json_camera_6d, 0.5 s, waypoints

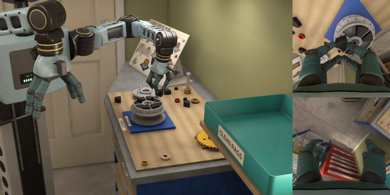R -228 15 969, 0 91 41, 72 -28 64, 112, tips 19 -66 131, 19 66 131, -19 66 131, -19 -66 131. L 45 -41 1621, -15 84 52, -64 32 -70, 24, tips 18 19 130, 19 -21 131, -19 -6 127, -19 7 127. Base. Camera 785, 0 -91 -41
{"right": {"position": [-0.228, 0.015, 0.969], "rotation": [-0.697, -0.298, 0.652, 0.717, -0.285, 0.636], "gripper": 0.112, "thumb": [0.019, -0.066, 0.131], "index": [0.019, 0.066, 0.131], "middle": [-0.019, 0.066, 0.131], "ring": [-0.019, -0.066, 0.131]}, "left": {"position": [0.045, -0.041, 1.621], "rotation": [0.754, 0.439, -0.489, -0.639, 0.319, -0.700], "gripper": 0.024, "thumb": [0.018, 0.019, 0.130], "index": [0.019, -0.021, 0.131], "middle": [-0.019, -0.006, 0.127], "ring": [-0.019, 0.007, 0.127]}, "base": [0.000, 0.000, 0.000]}

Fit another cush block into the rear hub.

{"right": {"position": [-0.228, 0.016, 0.968], "rotation": [-0.697, -0.299, 0.652, 0.717, -0.286, 0.636], "gripper": 0.112, "thumb": [0.019, -0.066, 0.131], "index": [0.019, 0.066, 0.131], "middle": [-0.019, 0.066, 0.131], "ring": [-0.019, -0.066, 0.131]}, "left": {"position": [-0.036, -0.030, 1.584], "rotation": [0.572, 0.513, -0.640, -0.811, 0.239, -0.534], "gripper": 0.009, "thumb": [0.018, 0.010, 0.127], "index": [0.019, -0.005, 0.125], "middle": [-0.019, -0.005, 0.125], "ring": [-0.019, 0.006, 0.126]}, "base": [0.000, 0.000, 0.000]}
